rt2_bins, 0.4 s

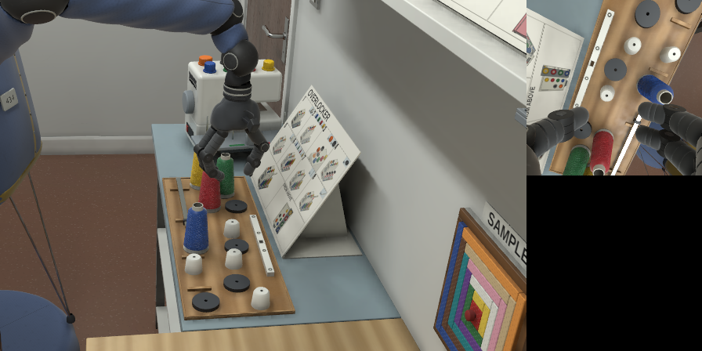R 728 -284 180, -1 0 -100, -86 -50 0, 56, tips 0 -43 173, 15 36 166, -15 36 166. Base. Camera 786 -1751 905, 1 90 -45, 100 3 8

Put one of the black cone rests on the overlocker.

0 140 56 102 128 128 115 161 128 132 123 128 128 128 128 128 128 128 128 128
